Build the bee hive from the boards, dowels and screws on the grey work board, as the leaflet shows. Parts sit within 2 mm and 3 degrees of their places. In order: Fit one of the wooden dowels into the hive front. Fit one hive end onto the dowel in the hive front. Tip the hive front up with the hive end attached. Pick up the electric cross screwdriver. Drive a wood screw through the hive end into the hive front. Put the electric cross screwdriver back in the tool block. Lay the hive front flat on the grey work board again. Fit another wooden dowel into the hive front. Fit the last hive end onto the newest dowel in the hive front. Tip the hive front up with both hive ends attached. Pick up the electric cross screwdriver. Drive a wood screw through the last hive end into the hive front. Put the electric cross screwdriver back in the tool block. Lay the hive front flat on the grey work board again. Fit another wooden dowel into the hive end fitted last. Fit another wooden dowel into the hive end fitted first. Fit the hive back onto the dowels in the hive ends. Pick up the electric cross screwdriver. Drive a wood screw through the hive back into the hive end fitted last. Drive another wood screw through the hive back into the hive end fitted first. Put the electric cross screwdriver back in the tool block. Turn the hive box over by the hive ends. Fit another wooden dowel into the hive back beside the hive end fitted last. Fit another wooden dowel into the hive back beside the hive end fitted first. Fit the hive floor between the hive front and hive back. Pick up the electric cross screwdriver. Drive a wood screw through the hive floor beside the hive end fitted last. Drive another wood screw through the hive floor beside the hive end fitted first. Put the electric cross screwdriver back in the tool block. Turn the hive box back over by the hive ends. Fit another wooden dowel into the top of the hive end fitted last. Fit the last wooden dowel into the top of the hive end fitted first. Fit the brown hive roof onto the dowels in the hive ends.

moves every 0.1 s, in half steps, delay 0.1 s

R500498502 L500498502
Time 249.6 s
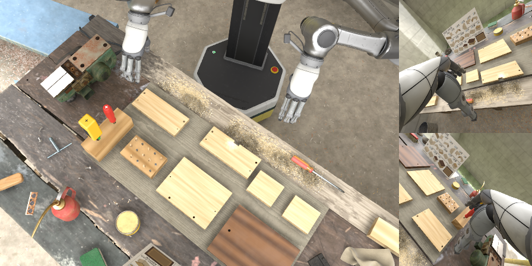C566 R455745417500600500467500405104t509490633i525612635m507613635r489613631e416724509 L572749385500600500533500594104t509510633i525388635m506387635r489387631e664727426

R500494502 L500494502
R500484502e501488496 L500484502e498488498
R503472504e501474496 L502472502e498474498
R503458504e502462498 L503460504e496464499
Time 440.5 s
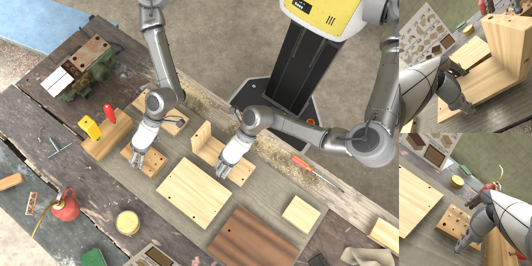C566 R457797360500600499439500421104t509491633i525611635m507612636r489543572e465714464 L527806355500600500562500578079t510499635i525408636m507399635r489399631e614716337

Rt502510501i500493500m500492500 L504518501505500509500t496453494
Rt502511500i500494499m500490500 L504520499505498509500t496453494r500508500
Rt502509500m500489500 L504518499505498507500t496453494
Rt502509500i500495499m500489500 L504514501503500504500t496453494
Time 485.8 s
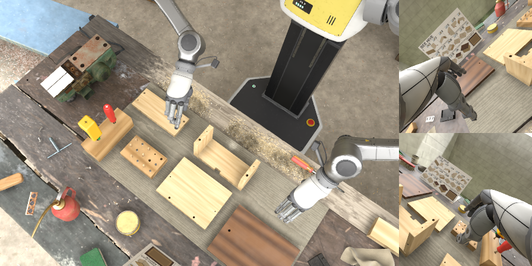C566 R487765381496594466463467413078t510502635i521602638m506590634r490577630e458710498 L574773312500600500576500565104t509510633i525390636m507388635r489388631e680699335

Rm500511500r500516498
hold
Rm500503500 L497498504t500499501i500499500m500501500r500501500
Rr500502500 L470502530500496500500
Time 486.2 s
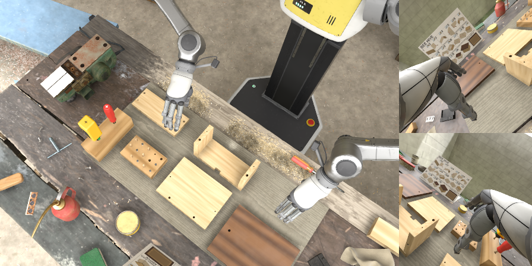C566 R487765381496594466463467413104t509490633i524609636m506612635r489612631e458710498 L574773312500600500576500565104t509510633i525390636m507388635r489388631e680699335

L439506558500492500500e439536484
L423508573500492500500e421542482
L419508573500492500500e411544485
L421508575500490500500e406544490
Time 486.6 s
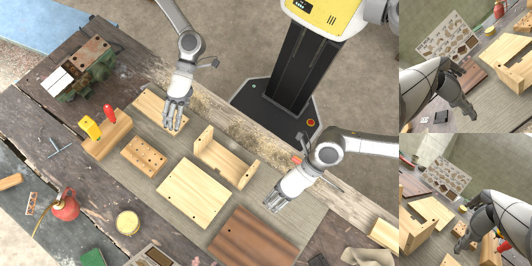C566 R487765381496594466463467413104t509490633i524609636m506613635r489613631e458710498 L561775324500600500573500569103t509509633i525389635m507389635r489389631e665708332

L421508575500490500500e400542495
L421508575500492500500e397542501
L423508575500492500500e396540508
L423510573500492500500e393540516
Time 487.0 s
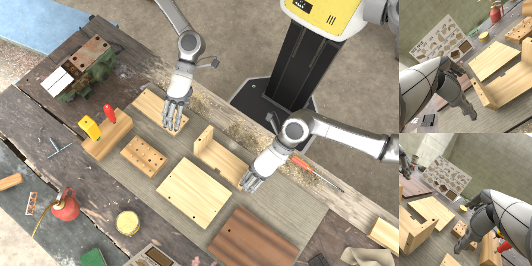C566 R487765381496594466463467413104t509490633i524609636m506613635r489613631e458710498 L544777340500600500567500574103t509509633i525389635m507389635r489389631e643717332

L427514570500492500500e400538521
L448540549498494500500e428540524
L475568525e465548525
L495584509500500502500e491552523
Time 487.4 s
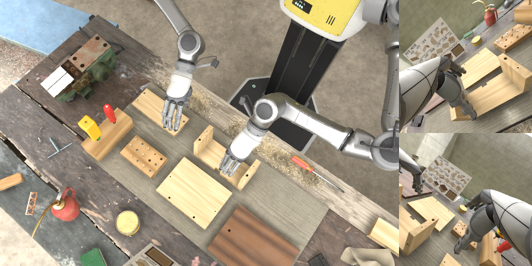C566 R486765381496594466463467413104t509490633i524609636m506613635r489613631e458710498 L530784352501600500563500577103t509509633i525389635m507389635r489389631e627726337

L502586502e501550522
L506566499e502538516
L504538499e501522510
L504518499
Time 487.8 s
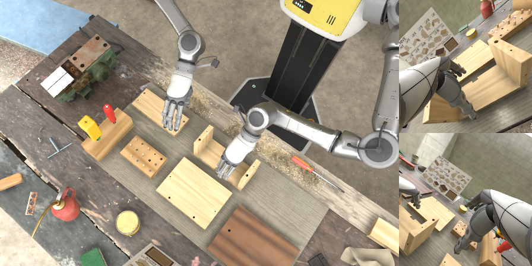C566 R486765381496594466463467413104t509490633i524609636m506613635r489613631e458710498 L529800353500600500563500577103t509509633i525389635m507389635r489389631e627734340

hold
hold
hold
hold
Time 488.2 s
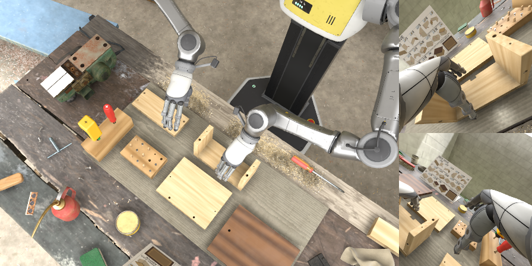C566 R486765381496594466463467413104t509490633i524609636m506613635r489613631e458710498 L529801353500600500563500577103t509509633i525389635m507389635r489389631e628734340

hold
L504498499
hold
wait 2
L502512500500498500500
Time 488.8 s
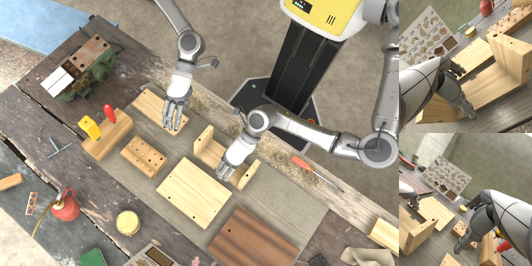C566 R486765381496594466463467413104t509490633i524609636m506613635r489613631e458710498 L529801353500600500563500577103t509509633i525389635m507389635r489389631e628734340

L504526499
L504530499
L502526500
L502524500
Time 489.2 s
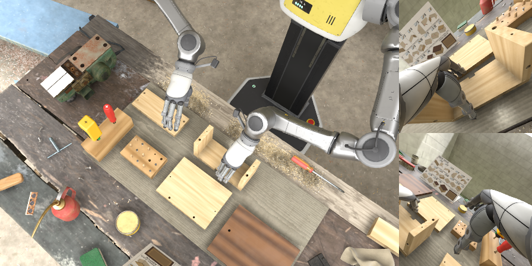C566 R486765381496594466463467413104t509490633i524609636m506613635r489613631e458710498 L530807352500600500563500578103t509509633i525389635m507389635r489389631e628738342

L502522502
L502516502
L502510502
Le494496499
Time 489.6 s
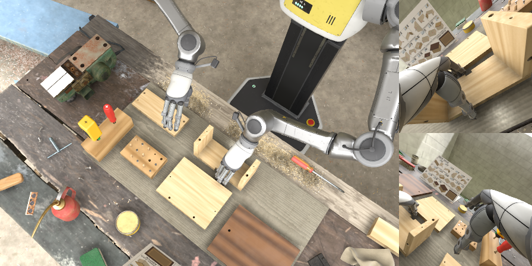C566 R486765381496594466463467413104t509490633i524609636m506613635r489613631e458710498 L529811353500600500563500578103t509509633i525389635m507389635r489389631e628740343

hold
hold
Rt500502500i501502499m500498500r500498500 Li500501500m500502500r500502500
Lt500497500i500505500m500505500r500506500
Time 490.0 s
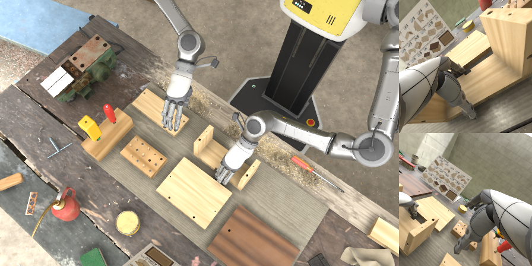C566 R486765381496594466463467413104t509490633i524609636m506612635r489613631e458710498 L530812353500600500563500578103t509508634i525390635m507389635r489389631e628739343

hold
Lt501496500i500504500m500505500r500506500
Ri500504499 Lt501496500i500504500m500505500r500506500
Lt501495500i500505500m500505500r500506500
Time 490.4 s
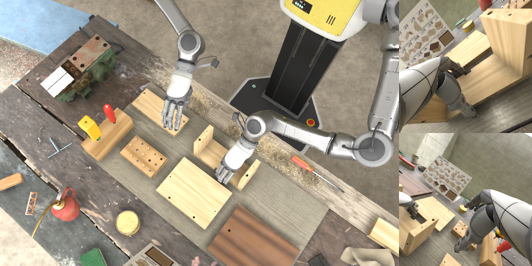C566 R486765381496594466463467413101t509492633i525607637m506611635r489612631e458710498 L530812353500600500563500578092t510504634i525396636m506396635r489397631e628739343

Lt501495500m500505500r500506500
Lt500501500i500504500m500505500r500501500
Lt500491501m500502500r500502501
Lt501471501i499513501m500506500r500504501
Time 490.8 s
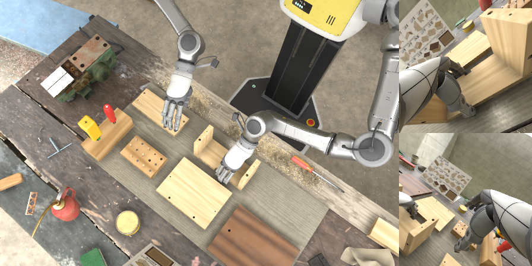C566 R486765381496594466463467413103t509492633i525610636m506611635r489612631e458710498 L529812353500600500563500578087t510503633i525400635m506399635r489399631e628739343

Lt503452496i499523500m500511499r500506501
L502498500t504448493i498527499m500514499r500507500
R502498500500502498500 L502494500t503449493i498528499m500515499
R506492499502506488500 L502470500t503450493
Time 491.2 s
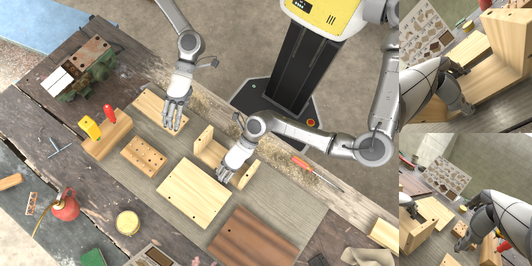C566 R486765381497594466462467414103t509492633i525610636m506611635r489612631e458710498 L530812353500600500563500578083t510499634i525400636m507399635r489399631e628739343

R510484501507512475500e496478488 L502442500498502502500t503450493r500508500
R514480502508516467500e495472491 L503432504495510511500t503450493
R514480502506516467500e497476490 L503434508495518521500t503450493
R512482500506516469500 L503444506495520527500t503450492
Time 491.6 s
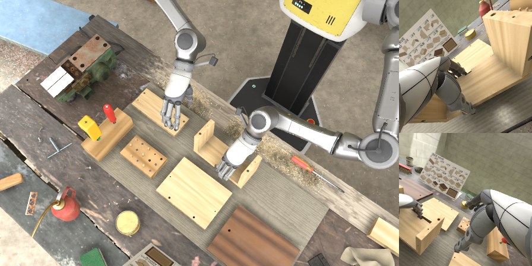C566 R489762381512594469449479416103t509492633i525610636m506611635r489612631e458706497 L529801353495600498567505574083t510499634i525400636m507399635r489399631e630735340

R512480498506514467500 L503456504494522529500t503450492r500509500
R512482500508514467500 L503462504494522529500t503450492
R512484502508516469500 L503462506493522527500t503450493
R512482502506516469500 L503462506493524527500t503450493e548502500
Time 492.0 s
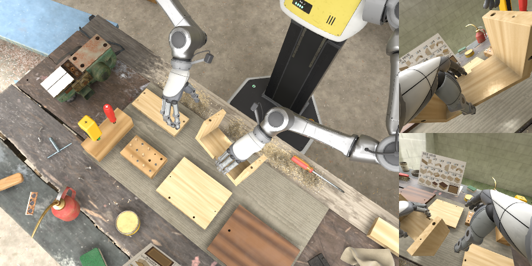C566 R492758381534590471436500423103t509492633i525610635m506611635r489612631e457701497 L528790354471596495576526560083t510499634i525400636m507399635r489399631e644735338

R512484502506516467500 L501462506494524529500t503450493e549506504
R512484502506516467500 L503464506494522529500t503450493e549512508
R510484501506514469500 L503464506494524529500t503450493e548518512
R510484503508514469500 L501462504494524529500t503450493e547526518
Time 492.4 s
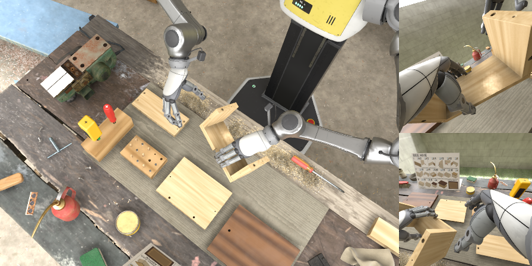C566 R495755381550581470430518431103t509492633i525610635m506611635r489612631e457699498 L527783355454589496578543546083t510499634i525400636m507399635r489399631e652736339

R512484502508516467500 L502462502494522529500t502450493e544534525
R512484502506516467500 L503464504496522529500t502450493e541546533
R512486502506514469500 L501464504496524529500t502450493e534564546
R512486502506514469500 L499464506494524529500t502450493e526582563
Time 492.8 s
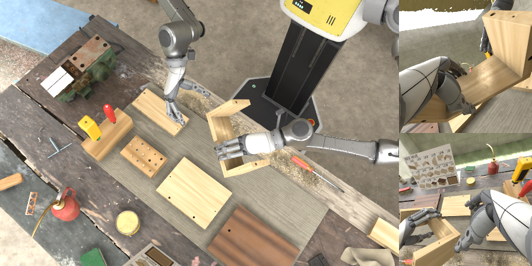C566 R498752381567566467430542442103t509492633i525610635m506611635r489612631e457696498 L526774356434575503573563528083t510499634i525400636m507399635r489399631e663746346

R512484502506516467500 L501466504494524529500t502450493e515598583
R513484504508516467500 L500466502494522529500t502450493e499606597
R513486504508514467500 L500466502494522529500t502450493e479600600
R515486504506514469500 L500466502494522529500t502450493i499528499e463582588
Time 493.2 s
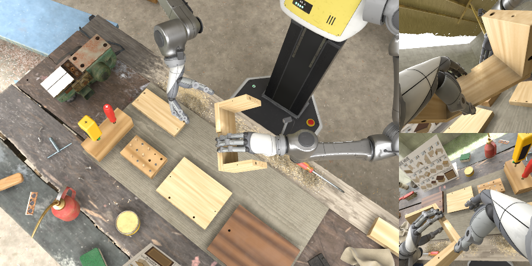C566 R501748381577552462436559451103t509492633i525610635m506611635r489612631e457695499 L526767357423562510563576514083t510499634i525400636m507399635r489399631e666761360

R515488504506516469500 L498464502496522529500t502450493e454558567
R515488504506516467500 L496464503495522527500t502450493e449538545
R515488504508514467500 L496464503493522527500t502450493e449524527
R515486504508514467500 L497462504494522529500t502450493e449512513
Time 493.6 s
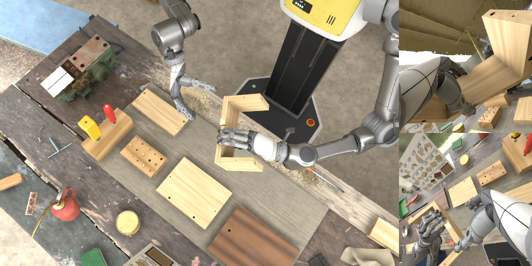C566 R504745381583531454450578463103t509492633i525610635m506611635r489612631e457695501 L525758357413544523545589498083t510500634i526400636m507400635r489399631e655775376

R516486502506516469500 L497462504494524529500t502450493e448504503
R517486504506516469500 L496462503493524527500t502450493e445498495
R517486504506514467500 L494462503493524527500t502450493e444492487
R517486504506514467500 L495460505493524527500t502450493e443486483
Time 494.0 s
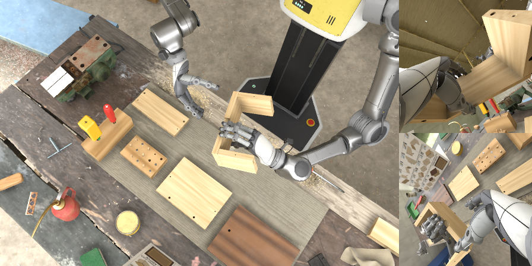C566 R507742381583516446464589471103t509492633i525610635m506611635r489612631e457695503 L524751358411528535526596488083t510500634i526400636m507400635r489399631e647776377

R517488504506514469500 L494460503493522527500t502450493
R515490504505510477500 L494460503493522527500t502450493
R510492503502506488500 L494460503493524525500t502450493
R506496501501502494500 L492460503493524525500t502450493
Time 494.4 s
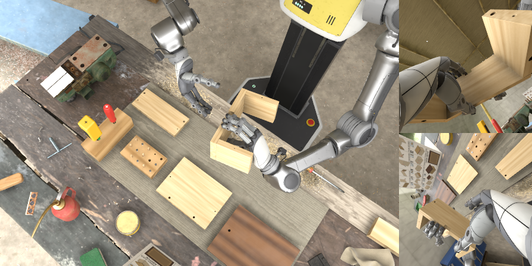C566 R509739382579501439481596477103t509492633i525610635m506611635r489612631e457697505 L523742359414510551500598480083t510500634i526400636m507400635r489399631e633772373

L492462503493522525500t502450493
L494472503494518517500t502450493
L498480502495512509500t502450493
L501488504499506504500t502450493
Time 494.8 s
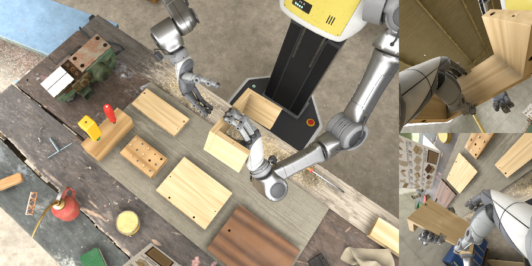C566 R509739382579500439482596477103t509492633i525610635m506611635r489612631e457697505 L521736360421501561483596477083t510500634i526400636m507400635r489399631e623767369

Lt502450493
Lt502450493
Lt502450493
Lt502450493
Lt502450493
R506498501 Lt502450493
R508498501 Lt502450493
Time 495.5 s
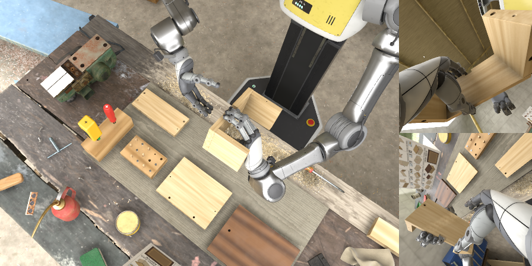C566 R509739382579500439482596477103t509492633i525610635m506611635r489612631e457697505 L521736360422500562482596477083t510500634i526400636m507400635r489399631e623767369

Lt502450493
Lt502450493
R504498499 Lt502450493
Lt502450493r500509501
R512496486 Lt502450493
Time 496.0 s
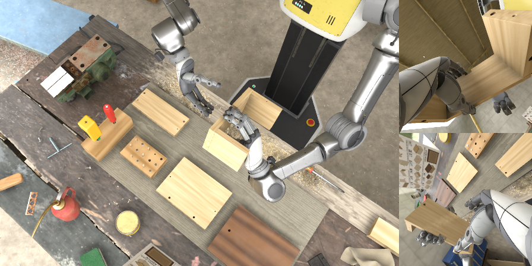C566 R510739381579500439482596477103t509492633i525610635m506611635r489612631e457697505 L521736360422500562482596477083t510500634i526400636m507400635r489399631e623767369

R529492458500500502500 Lt502450493
R541490440500498502500 Lt502450493r500508500
R545492442500498502500 Lt503450493
R539496457 Lt503450493
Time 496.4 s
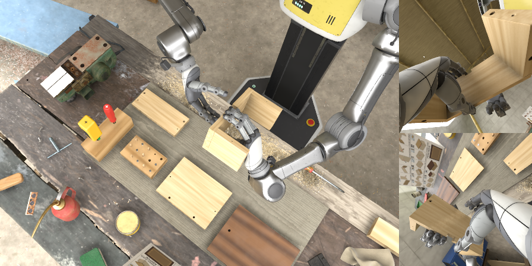C566 R515738372580501440482596477103t509492633i525610635m506611635r489612631e457699496 L521736360421500562482596477083t510500634i526400636m507400635r490399631e623767369

R535496471 Lt503450493m499515499
R526496484 Lt503450493i497528499
R515496494 Lt503450493
R510498497 Lt503450493r499509501
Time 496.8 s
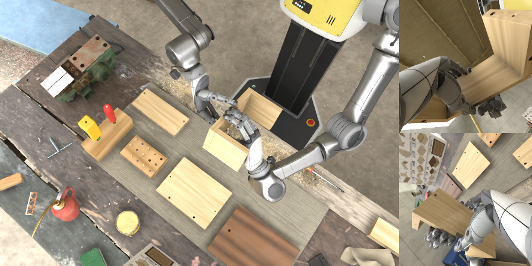C566 R522737366580501440481596477103t509492633i525610635m506611635r489612631e458703486 L521736360422500562482596477083t510500634i525400636m507400635r489399631e623767369

Lt503450493
Lt503450493
Lt503450493r500508500
Lt503450493
Lt503450493
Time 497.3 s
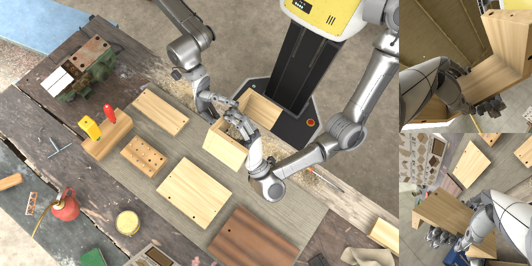C566 R522738366580501440481596477103t509492633i525610635m506611635r489612631e458703486 L521736360422500562482596477083t510500634i525400636m507400635r489399631e623767369

Rt501504501m500498500r500498500 Lt503450493
Rt501507501i500497500m500495500r500495500 Lt503450493
Rm500495500r500495500 Lt502450493
Rt501505500i500497500m500495500r500495500 Lt502450493
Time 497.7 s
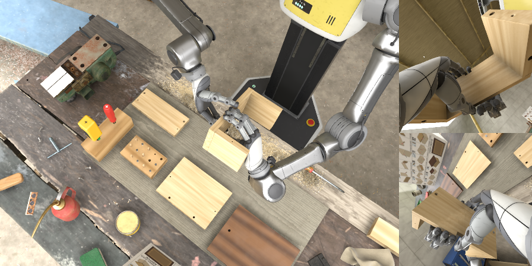C566 R522738366580501439481596477098t510495634i525609636m506609635r489609631e458703486 L521736360422500562482596477083t510500634i525400636m507400635r489399631e623767369

Rt501504500i500496500m500495500r500495500 Lt502450493
Rt501504500i500496500m500495500r500495500 Lt502450493
Rt501504500i500496500m500495500r500495500 Lt502450493
Rt501504500i500497500m500500501r500495500 Lt502450493
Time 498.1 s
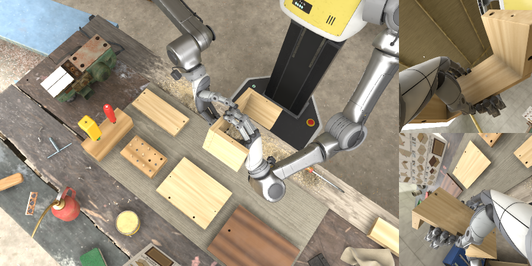C566 R522738366580501439481596477085t511502634i525603636m506603635r489603631e458703486 L521736360422500562482596477083t510499634i525400636m507400635r489399631e623767369

Rt501504500i500496500m500501500r500500501 Lt502450493
Rt501504500r500501500 Lt502450493
Rt501504500i500502500 Lt502450493
Rt501504500 Lt502450493
Rt500499500i500499500 Lt502450493
Rt501516499i500489501m500494500r500496500 Lt502450493
Rt502534495i499479501m500488500r500494501 Lt502450493
Rt504548489i498471499m500484499r500492501 Lt502450493
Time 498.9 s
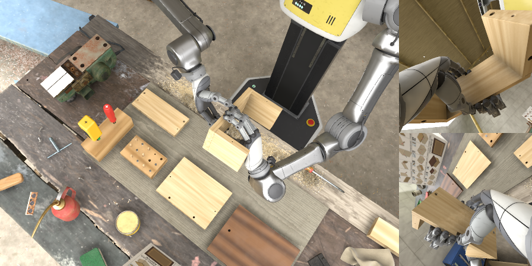C566 R522738366580501439481596477075t512510634i525601636m506602635r489602631e458703486 L521736360421500562482596477083t510500634i525400636m507400635r489399631e623767369

Rt504546489r500492501 Lt502450493
Rt504548488i498470498m500483499 Lt502450493
Rt504548487 Lt502450493
Rt504548487 Lt502450493
Rt504548487 Lt501450493i499528499
Rt504548487 Lt500462497i499521500m500511500r500506500
Rt504548487 Lt500487501i500507501m500504500r500502500
Rt504548487 Lt500501500i499500500m500499500r500499500
Rt504548487 Li500499500
Rt504548487 Li500499500m500499500r500499500
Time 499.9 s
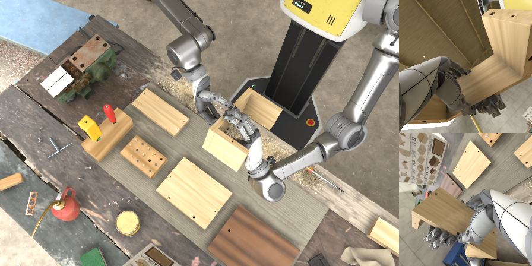C566 R522738366580501440481596477074t512510634i525601636m507601635r489601632e458703486 L521736360422500562482596477086t510502634i525400636m507399636r489399631e623767369

Rt504548487 Lt500499500i500499500m500499500r500498500
Rt504548487 Lt500501500i500497500m500497500r500497500
Rt504548487 Lt499505500i500493500m500492500r500491500
Rt504548487i499470498 Lt499508499i500492500m500491500r500491500
Rt504548487 Lt499506499i500494499
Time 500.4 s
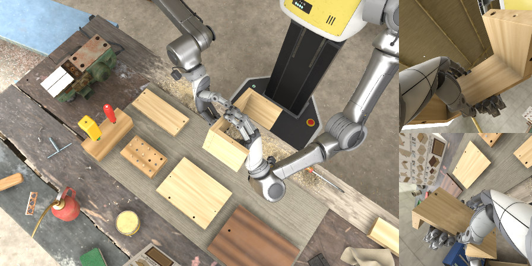C566 R522738366580501440481596477074t512510634i525601636m507601635r489601632e458703486 L521736360422500562482596477097t509506634i525393636m507393636r489392631e623767369

Rt504548487 Lt500501500
Rt504548487r500493500
Rt504548487 L508498499i500497499
Rt504548487 L526498484
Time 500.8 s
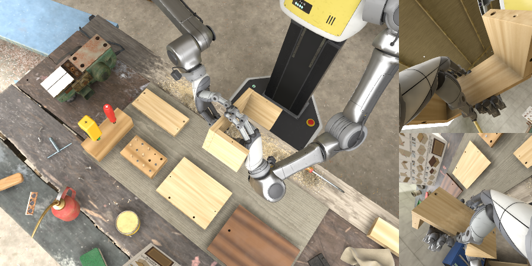C566 R522738366580502439481596478074t512510634i525601636m507601635r489602631e458703486 L521736360422500562482596477102t509509633i525393637m507389635r489388631e623767369

Rt504548487 L548498465
Rt503548487r500492500 L568498449
Rt503548487 L583498439
Rt503548487 L588498434
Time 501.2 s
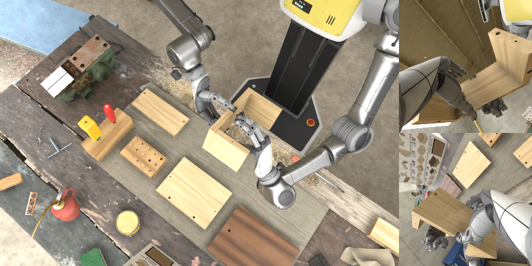C566 R522738366580501439481596477074t512510634i525601636m507601635r489602631e458703486 L530736353421500562483596477103t509509633i525392636m507389635r489388631e629766366

Rt503548487 L586498436
Rt503548487 L586498436500500500500
R502498502500498502500t503548487 L585498438502498500500
R502506500500492514500t503548487 L566508453510490497500e536504501
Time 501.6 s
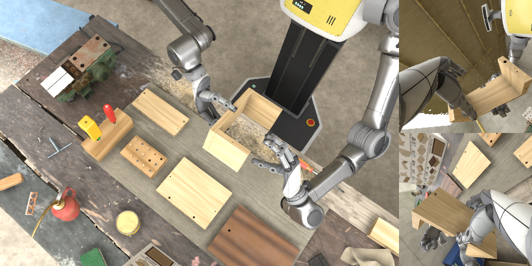C566 R522738366580502439481596478074t512510634i525601636m507601635r489601631e458703486 L549736338421500561483596477103t509509633i525392636m507389635r489388631e640763360

R503514496499484526500t503548487 L545516472518480496500
R503516494500482530500t503548487e503480463 L525522491522474495500
R503516494500482530500t503548487e503476463 L512522502524472495500
R503518496500480532500t503548487e505484463 L505522507525472493500
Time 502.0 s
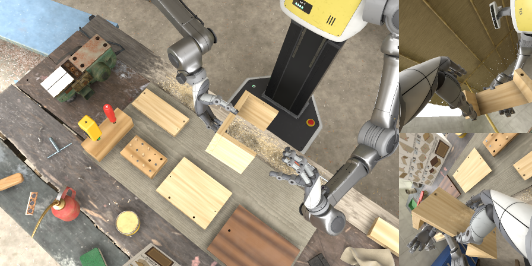C566 R522742364584517449466591475074t512510634i525601636m507601635r489601631e458699480 L559740330412496548489599488103t509509633i525392636m507388635r489388631e652770368

R501518496500480532500t503548487e505486465 L505522507525472493500
R503518494500482532500t503548487i498470498 L505522507524472495500
R503518494500482532500t503548487 L505522505524472495500
R503516494500482530500t503548487 L503522506524472495500
